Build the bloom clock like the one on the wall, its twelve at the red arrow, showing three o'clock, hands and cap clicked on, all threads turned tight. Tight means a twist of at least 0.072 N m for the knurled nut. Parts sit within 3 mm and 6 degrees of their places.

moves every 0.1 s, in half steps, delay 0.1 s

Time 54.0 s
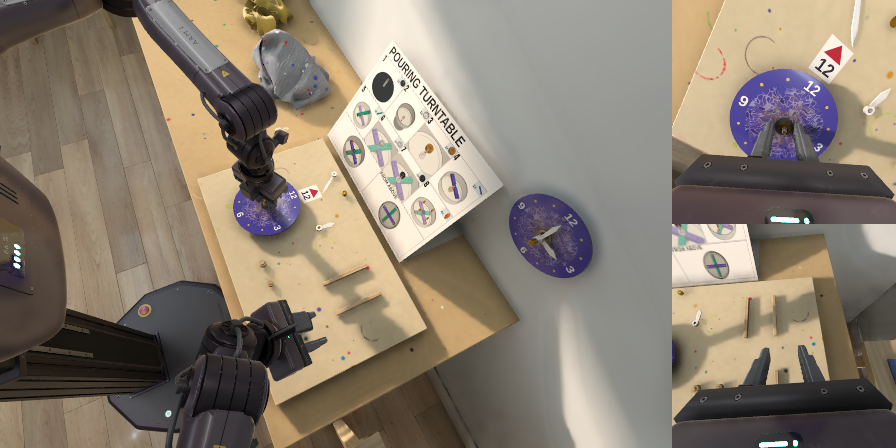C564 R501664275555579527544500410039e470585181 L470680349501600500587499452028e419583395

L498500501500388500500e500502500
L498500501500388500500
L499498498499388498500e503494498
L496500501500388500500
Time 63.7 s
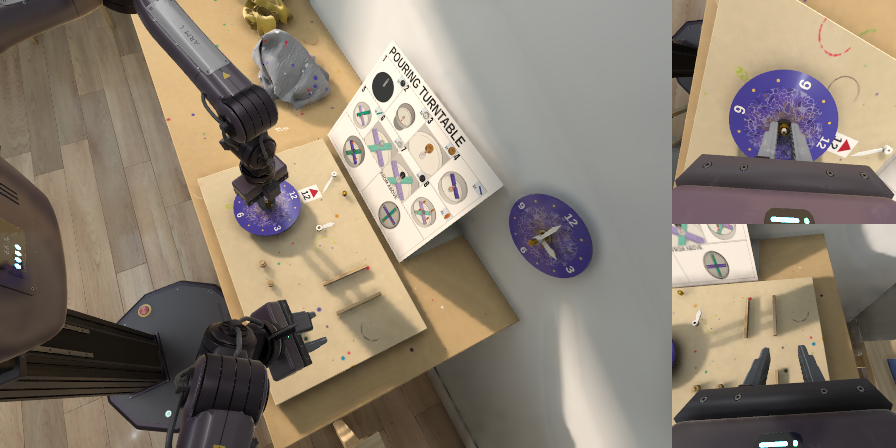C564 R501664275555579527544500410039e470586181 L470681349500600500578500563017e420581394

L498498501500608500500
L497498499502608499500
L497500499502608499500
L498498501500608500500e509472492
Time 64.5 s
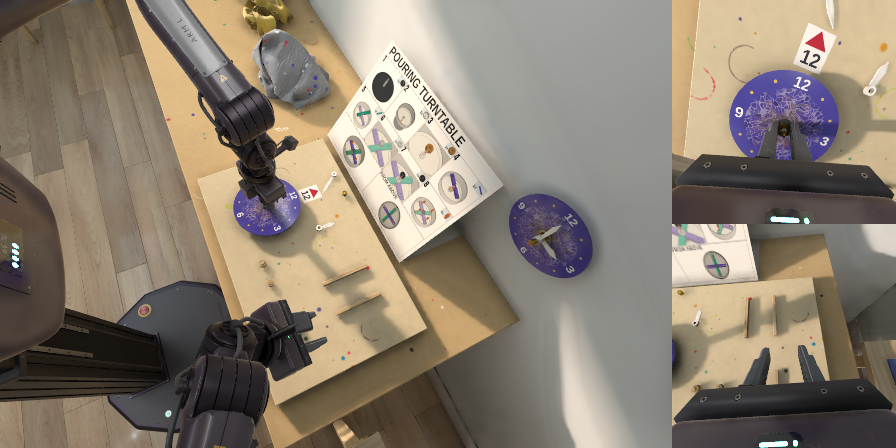C564 R501664275555579527544500410039e470585181 L470681349500600500557500418017e424570390

L498498501500608500500e504488495
L498498501502608499500
L497500502502608499500e504496495
L497498499500608500500e500500500
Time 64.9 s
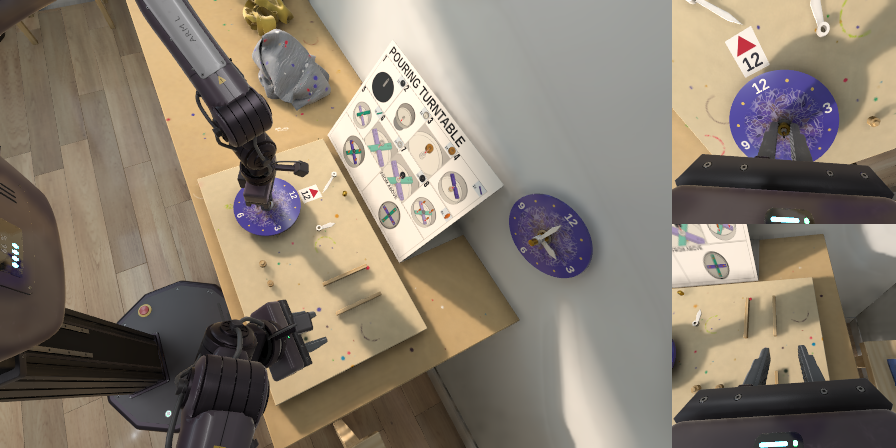C564 R502664275555579527544500410039e470585181 L470681349500600500479500402017e426565388

L497498499500594500500e498504504
L498498501500574500500
L498498501500548500500
L498498501500522500500
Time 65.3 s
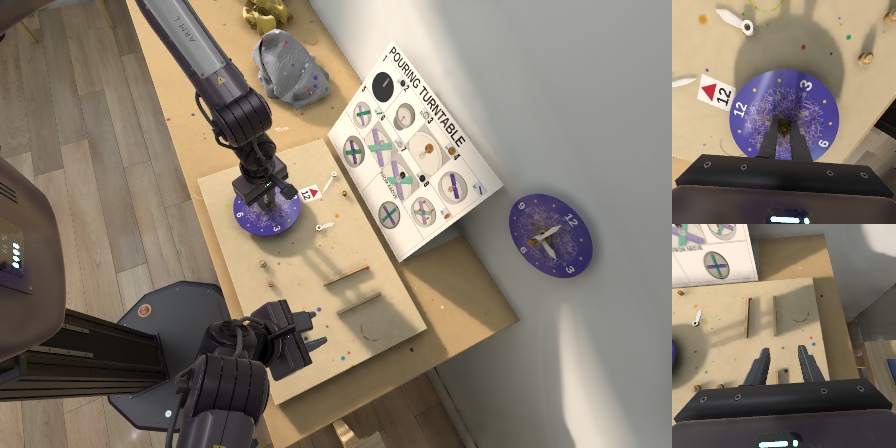C564 R501664275555579527544500410039e470585181 L470681348500600500426500433017e426565388

hold
hold
L497498502500532500500e495512508
L497498502500560500500
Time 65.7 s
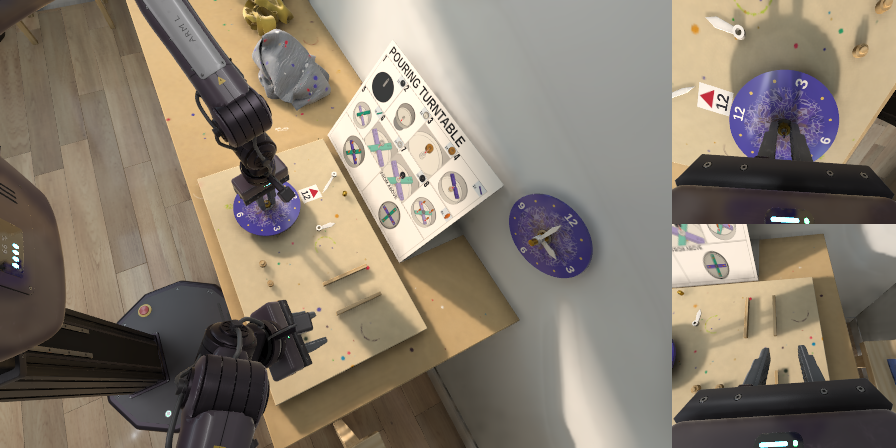C564 R501664275555579527544500410039e470585181 L470681348500600500420500439017e426564387

L498498501499558498500
L498498501499544498500e504500495
L498498501502524499500
L498498501502508499500
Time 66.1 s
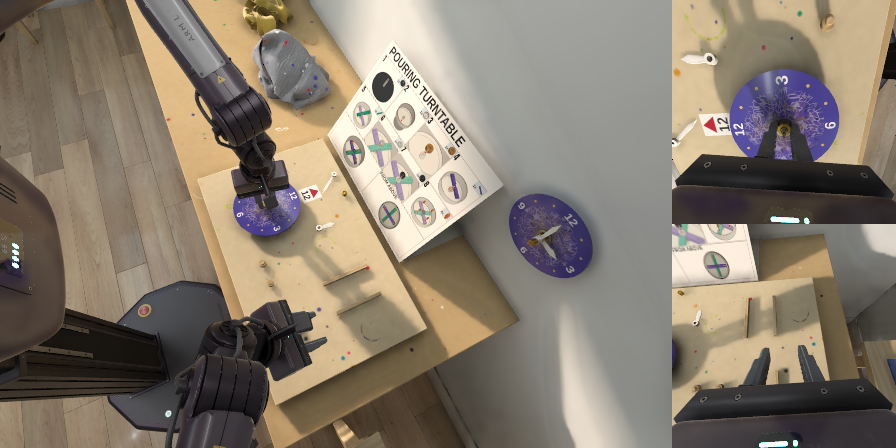C564 R501664275555579527544500410039e470585181 L470681349500600500404500473018e426565388

L498498501500502500500
hold
hold
L498500501500500500512
hold
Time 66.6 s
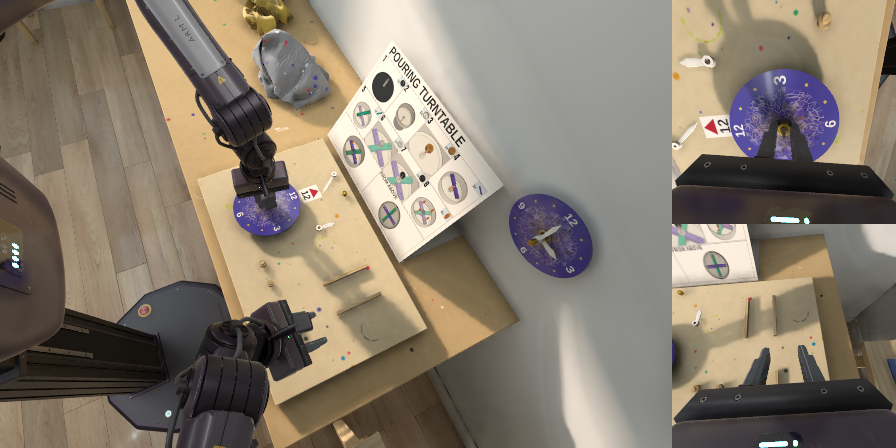C564 R501664275555579527544500410039e470585181 L470681349500600500403500474018e426565388

hold
hold
L496498501
hold
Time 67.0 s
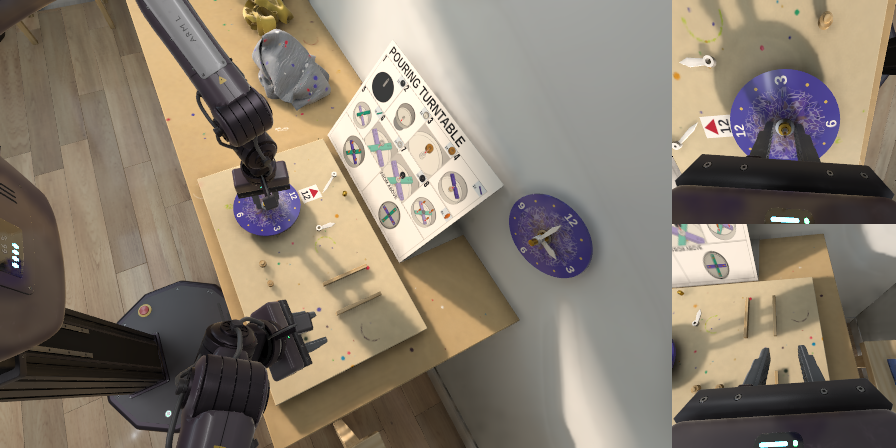C564 R502664275555579527544500410039e470585181 L470681349500600500403500474030e426565388

hold
hold
L497476499
L500454500501498497500
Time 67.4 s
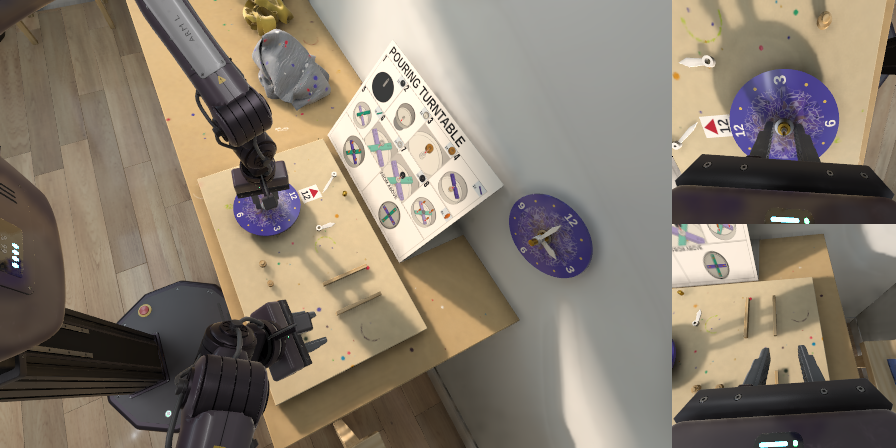C564 R501664275555579527544500410039e470585181 L470680349500600500403500474030e426565388

L508442497503486493500
L515446493505470490497
L528470489506448484500
L540496488508430476500
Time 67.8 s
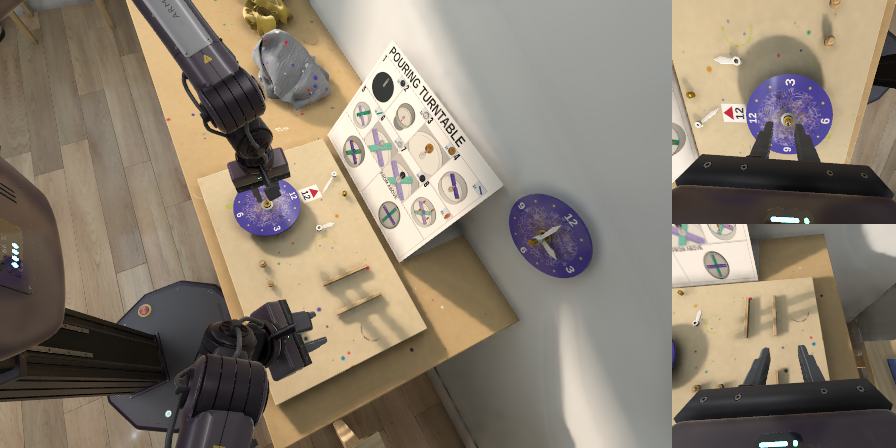C564 R501664275555579527544500410039e470585181 L473669348506600503409507459030e424559389

L546508487506426472500
L547508484503426467500
L542508484499424465500
L542506484495426463500
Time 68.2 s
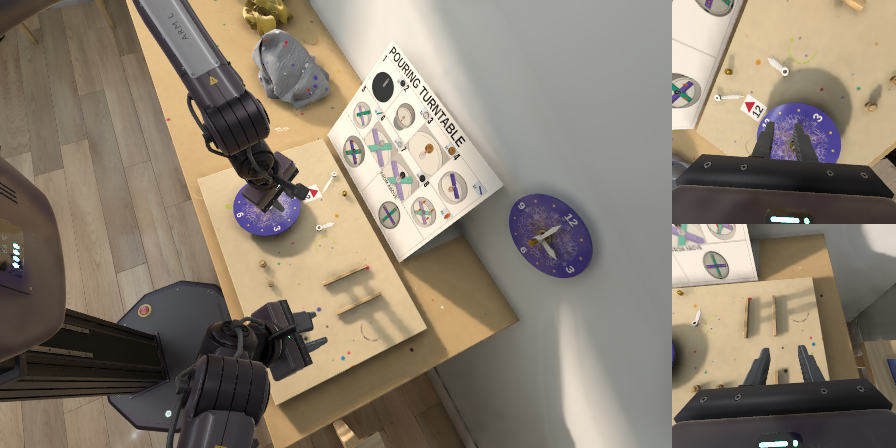C564 R502664275555579527544500410039e470585181 L483671344522596514448524418027e428564385

L542506484494428461500
L542506484490428459500
L545506485486430457500
L543506486483434456500
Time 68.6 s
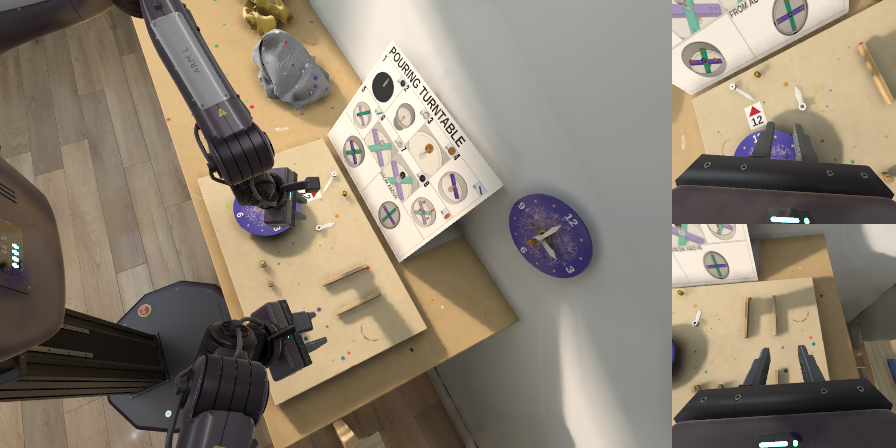C564 R501664275555579527544500410039e470585181 L493672341539588526507525403027e433572380

L541506486481438455500
L536508486482444457500e518540469
L522518490488464470500e513532472
L509526496493484485500
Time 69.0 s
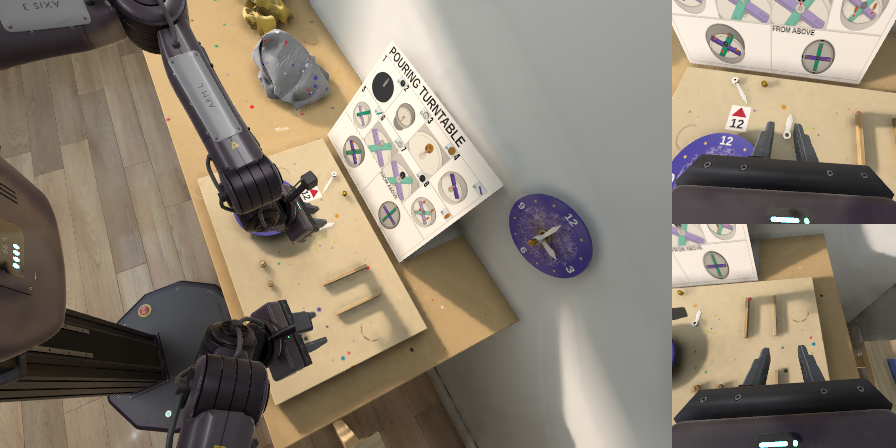C564 R501664275555579527544500410039e470585181 L502674337552578535552503415027e437582373

L501518502
hold
L497500502500500500500
L497498499
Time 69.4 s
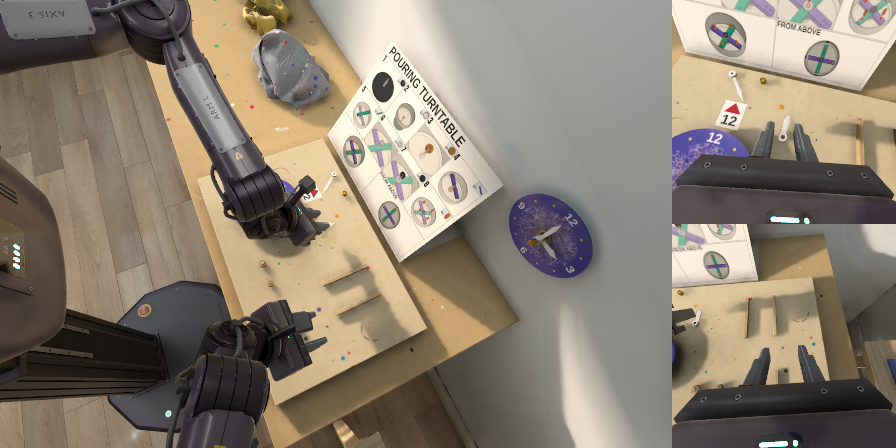C564 R501664275555579527544500410039e470585181 L503678337553577535555500417027e438585371

hold
L497502499
L498516501
L498532501
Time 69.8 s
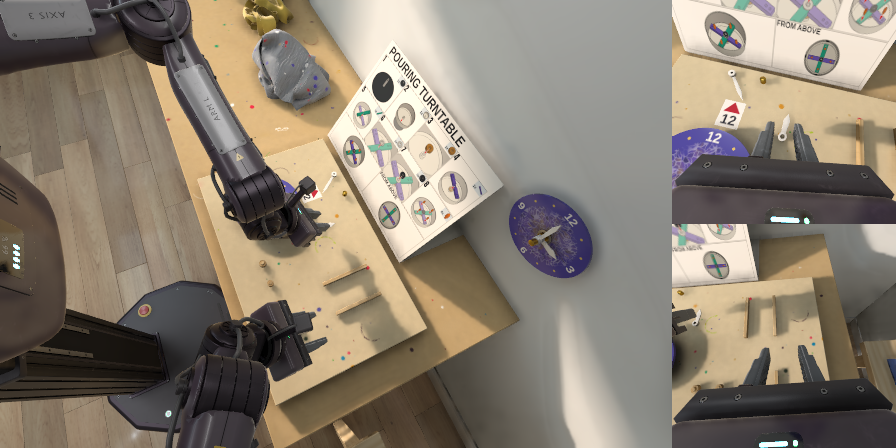C564 R501664275555579527544500410039e470585181 L503679337553577535556500417027e438585371

L497532499
L497522499
L497510502
hold
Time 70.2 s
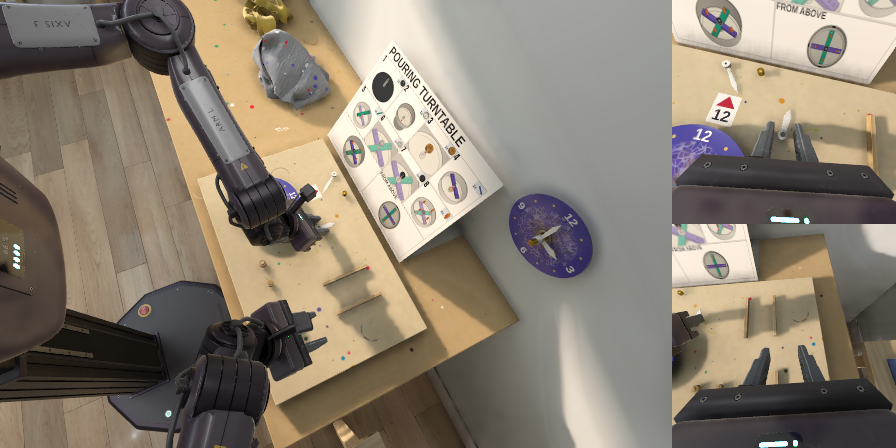C564 R502664275555579527544500410039e470585181 L503685337553577535556500417027e438588370

hold
L497498499500500500473
hold
hold
hold
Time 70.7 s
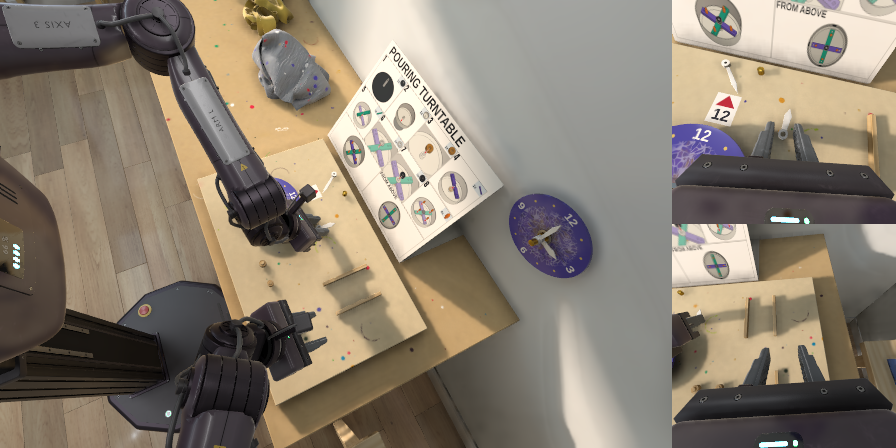C564 R501664275555579527544500410039e470585181 L503685337553577535555500417027e438589369

hold
hold
hold
hold
L497476502
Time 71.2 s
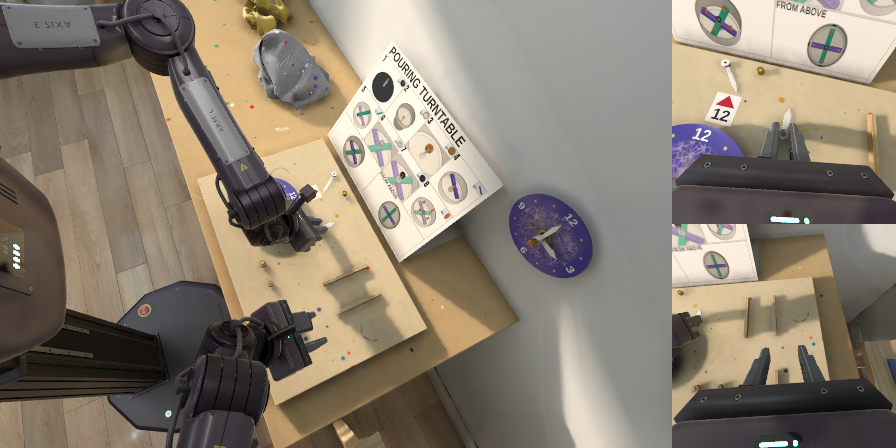C564 R501664275555579527544500410039e470585181 L503685337553577535555500417013e438589369

L497452502
L497432502500502500500
L491426501501508504500
L477446508499528513500
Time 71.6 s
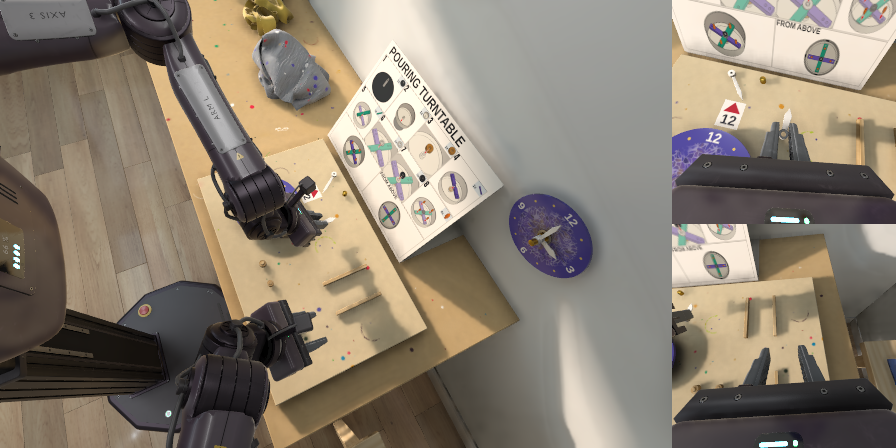C564 R502664275555579527544500410039e470585181 L503676337553577535555500416013e437584372

L459474514497550521500e454446575
L450492518495564522500e434450586
L447498518494568520500e426460581
L448502515494570513500e422474575
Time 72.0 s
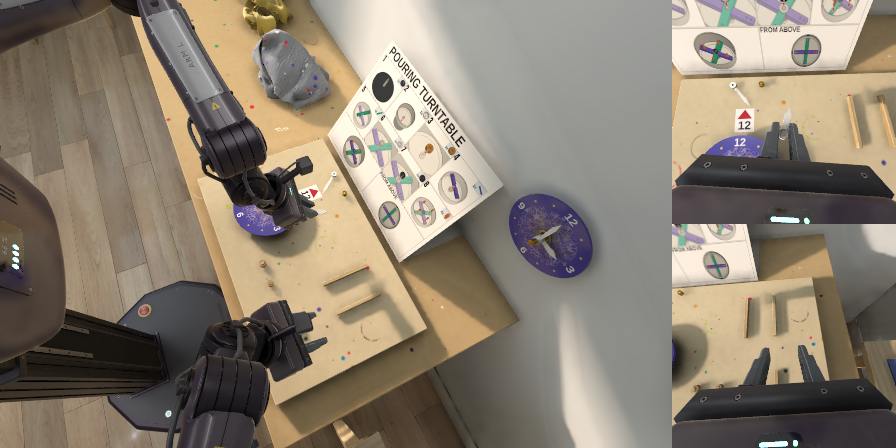C564 R501664275555579527544500410039e470585181 L496669339551584517525504403013e428573386

L449500514493572507500e417478566
L448500512491572501500
L449498514489570498500e411504553
L449498517490568492500e412522548
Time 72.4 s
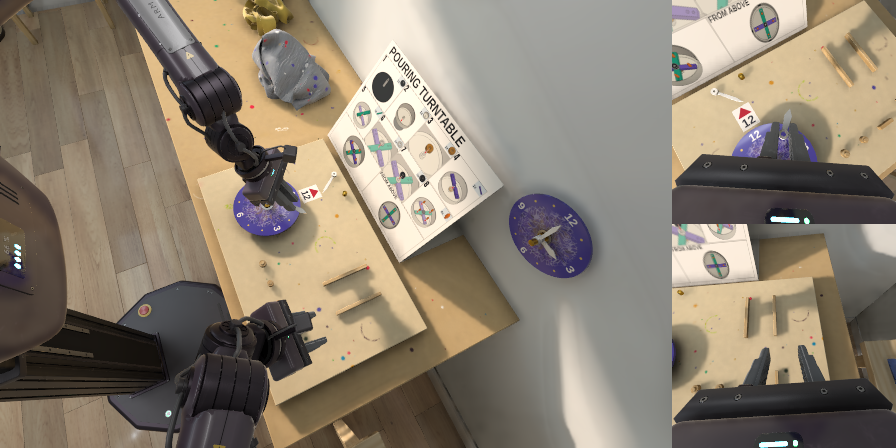C564 R501664275555579527544500410039e470586181 L485669342546588486472499404013e410568401

L449498517489568486500e412536538
L450500516488564482500
L455504512490556480500e443524518
L474510507493536485500e469524508
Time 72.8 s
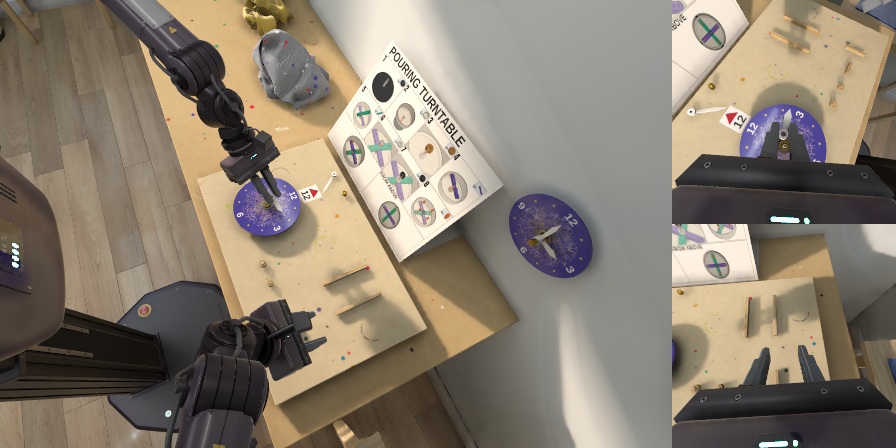C564 R501664275555579527544500410039e470586181 L474669346540581457429497429013e391573410

L488524503497516495500e497520499
L496518501e506514498
hold
hold
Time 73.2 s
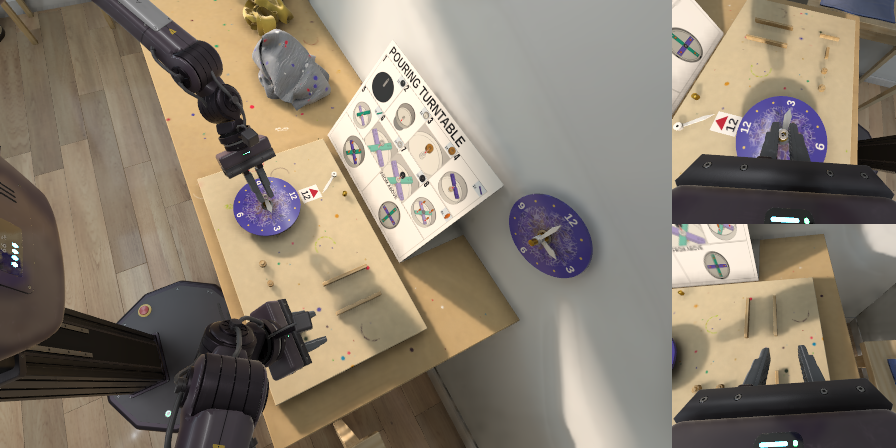C564 R501664275555579527544500410039e470585181 L471672347536577447418500443013e387577411

hold
hold
hold
L499500498
hold
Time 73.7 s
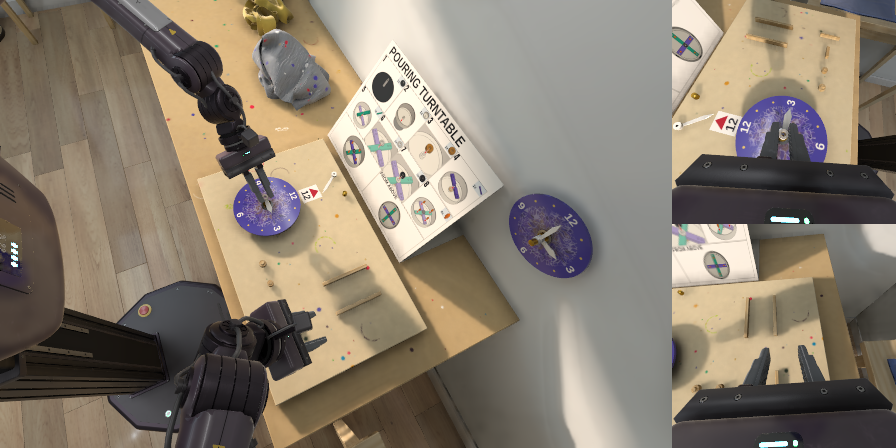C564 R501664275555579527544500410039e470585181 L471672347537577448418500442013e387578411

hold
hold
L499506498
L499514498500498500500
L497516499
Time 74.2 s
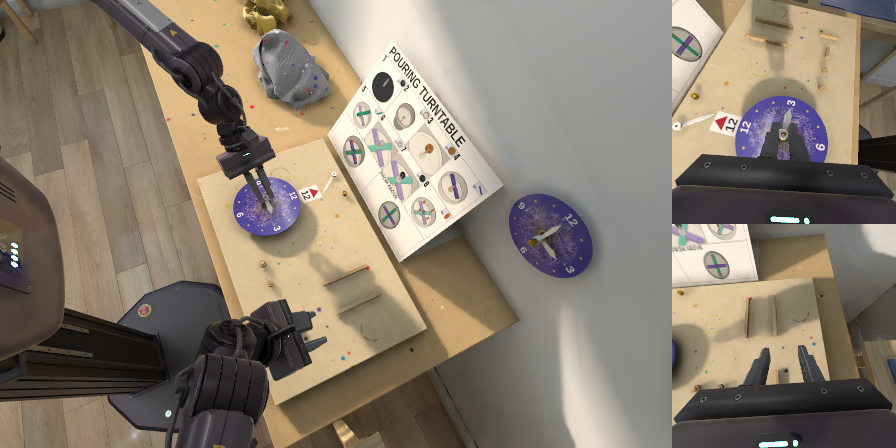C564 R501664275555579527544500410039e470585181 L471673347537577448418500442013e387578411

L498514501
L498510501
L497506499
L499506498
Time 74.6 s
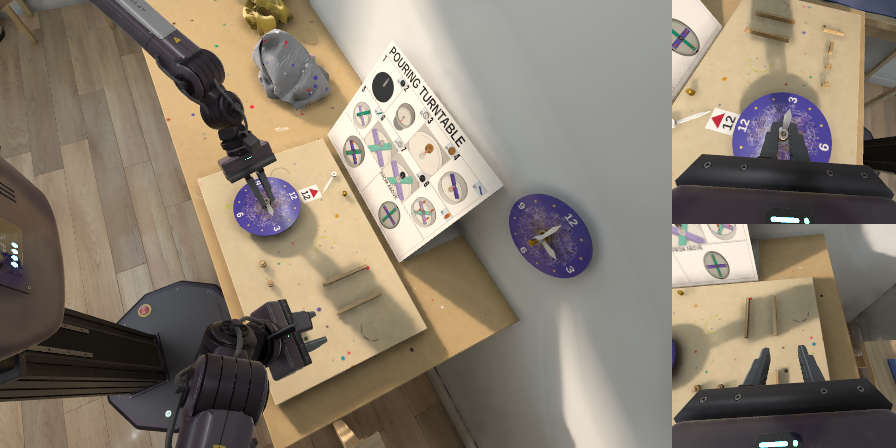C564 R501664275555579527544500410039e470585181 L471676347537577448419500442013e388579410

L499508498
hold
hold
L497508499
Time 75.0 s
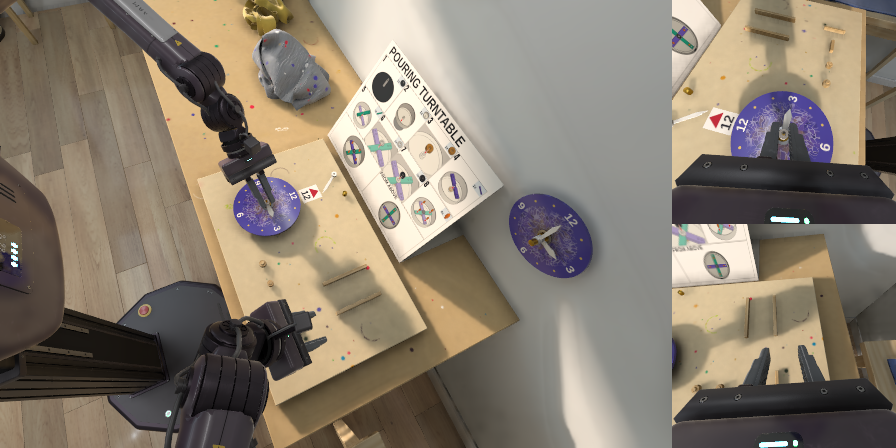C564 R501664275555579527544500410039e470585181 L471677347537577448419500442013e389580410

L497512499
L498518501
L498522501
hold
